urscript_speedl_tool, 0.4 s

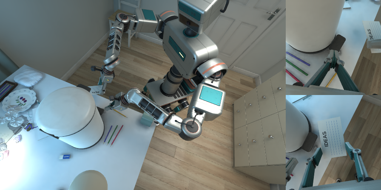R -209 788 524, -36 92 -12, -28 1 96, 75. L -147 816 378, -66 75 -1, -1 0 100, 0. Camera 931, 10 85 52, 99 -12 0

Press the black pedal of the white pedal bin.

speedl(in_tool([0.112, 0.026, -0.171, 0.27, 0.35, -0.37]), a=5) # right
rq_move(124) # right
speedl(in_tool([0.068, 0.036, 0.133, 0.10, -0.05, -0.11]), a=5) # left
rq_move(255) # left
